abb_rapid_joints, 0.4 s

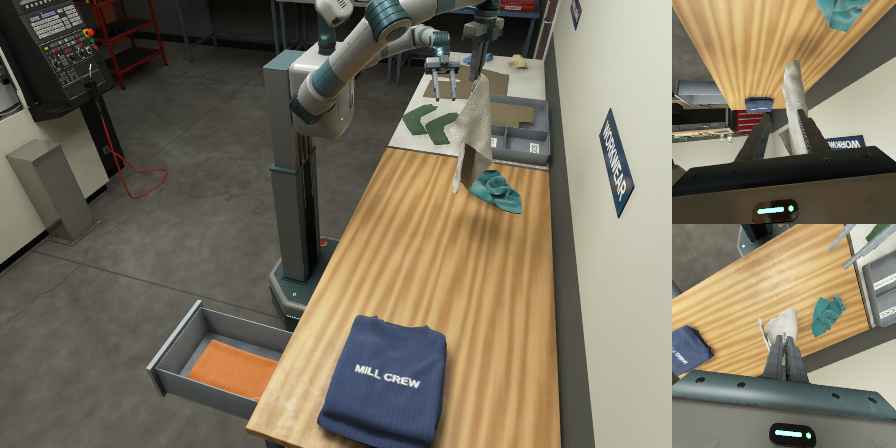R joints 141 16 -119 77 139 -92 84, 586 -85 1400, 0 0 -100, 56 83 0, 7. L joints 83 68 -68 137 101 -46 -1, 485 133 1229, 29 -78 -55, 94 35 0, 50. Torso joints 789. Base. Camera 640 -1539 1941, -27 73 -63, 94 33 -2
T_ROB_R: MoveAbsJ [141.0,15.9,-119.0,77.4,139.0,-92.3,83.6], vmax, fine, tool0;
T_ROB_R: g_MoveTo 6.5;
T_ROB_L: MoveAbsJ [83.3,68.4,-68.0,136.5,100.5,-46.0,-1.0], vmax, fine, tool0;
T_ROB_L: g_MoveTo 49.9;
Set_torso [789.4];
Set_base [0.0,0.0,0.0];

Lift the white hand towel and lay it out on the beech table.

T_ROB_R: MoveAbsJ [140.9,14.8,-120.6,75.7,139.8,-92.2,98.3], vmax, fine, tool0;
T_ROB_R: g_MoveTo 4.7;
T_ROB_L: MoveAbsJ [83.3,64.4,-69.1,137.1,93.8,-38.7,5.7], vmax, fine, tool0;
Set_torso [790.3];
Set_base [-0.1,0.1,0.0];
